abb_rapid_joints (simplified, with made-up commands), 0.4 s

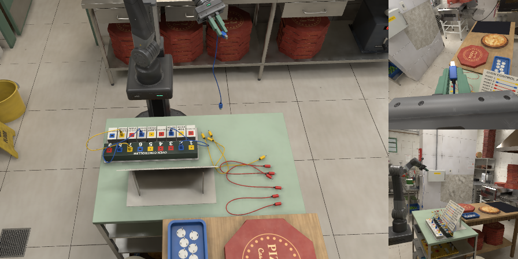R joints -61 2 72 -34 51 -136, 430 356 676, 76 47 -45, 48 -87 -10, 14. Torso joints 537. Base. Camera 1491 225 1536, -58 1 -81, 3 100 -1
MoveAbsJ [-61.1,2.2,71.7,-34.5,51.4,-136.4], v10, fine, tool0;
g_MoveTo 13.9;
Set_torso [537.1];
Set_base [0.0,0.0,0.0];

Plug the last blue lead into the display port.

MoveAbsJ [-57.6,-3.2,69.3,-39.6,60.2,-135.5], v300, fine, tool0;
g_MoveTo 0.0;
Set_base [0.0,-0.1,0.0];
